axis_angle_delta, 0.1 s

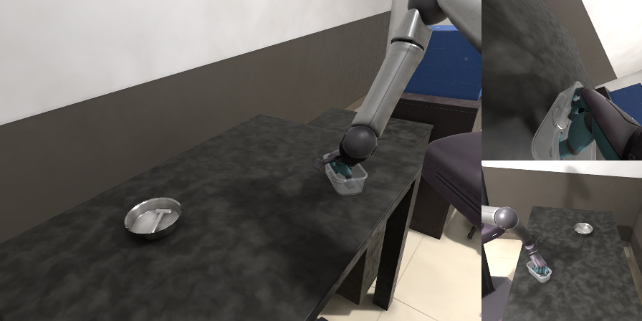R 416 220 5, 12 -24 -96, 98 17 8, 34, tips 16 13 108, 16 79 108, 7 44 74, -10 41 66, -22 39 60. Camera -364 513 537, 88 1 -48, -4 -99 -9

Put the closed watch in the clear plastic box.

position: 0.0 -0.1 0.8; rotation: -0.28 -0.96 0.03 0.3; gripper: 3.5; thumb: 0.1 -0.2 0.1; index: 0.0 0.1 0.0; middle: 0.0 0.0 -0.1; ring: 0.0 0.0 -0.1; little: 0.0 0.0 0.0
